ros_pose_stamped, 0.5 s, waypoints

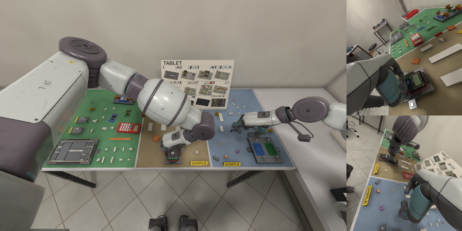R 432 -338 116, 1 0 -100, 43 90 0, 12, tips 24 35 133, 26 81 135, 9 54 93. L 395 4 33, 0 0 -100, 11 -99 0, 1, tips 24 -41 134, 27 -69 136, 9 -55 82. Base. Head 0 53. Camera 123 0 665, 60 0 -80, 0 -100 0
right_pose: {position: {x: 0.4317, y: -0.3382, z: 0.1161}, orientation: {x: 0.221, y: 0.975, z: 0.001, w: 0.003}}
right_gripper: {position: 0.0116}
right_thumb: {thumb_x: 0.0241, thumb_y: 0.0354, thumb_z: 0.1334}
right_index: {index_x: 0.0261, index_y: 0.0806, index_z: 0.1354}
right_middle: {middle_x: 0.0088, middle_y: 0.0542, middle_z: 0.0928}
left_pose: {position: {x: 0.3953, y: 0.0039, z: 0.0334}, orientation: {x: -0.999, y: -0.054, z: -0.001, w: 0.001}}
left_gripper: {position: 0.0006}
left_thumb: {thumb_x: 0.0240, thumb_y: -0.0410, thumb_z: 0.1339}
left_index: {index_x: 0.0275, index_y: -0.0694, index_z: 0.1358}
left_middle: {middle_x: 0.0089, middle_y: -0.0546, middle_z: 0.0818}
base: {forward: 0.0000, left: 0.0000, turn_left: 0.000}
head: {pan: 0.001, tilt: 0.921}

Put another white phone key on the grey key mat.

right_pose: {position: {x: 0.4319, y: -0.3372, z: 0.1158}, orientation: {x: 0.221, y: 0.975, z: 0.001, w: 0.003}}
right_thumb: {thumb_x: 0.0242, thumb_y: 0.0357, thumb_z: 0.1334}
right_index: {index_x: 0.0262, index_y: 0.0798, index_z: 0.1354}
right_middle: {middle_x: 0.0088, middle_y: 0.0542, middle_z: 0.0925}
left_pose: {position: {x: 0.3957, y: 0.0046, z: 0.0262}, orientation: {x: -0.998, y: -0.060, z: 0.001, w: 0.000}}
left_gripper: {position: 0.0000}
left_thumb: {thumb_x: 0.0248, thumb_y: -0.0456, thumb_z: 0.1317}
left_index: {index_x: 0.0278, index_y: -0.0658, index_z: 0.1340}
left_middle: {middle_x: 0.0088, middle_y: -0.0542, middle_z: 0.0825}
base: {forward: -0.0004, left: -0.0001, turn_left: 0.000}
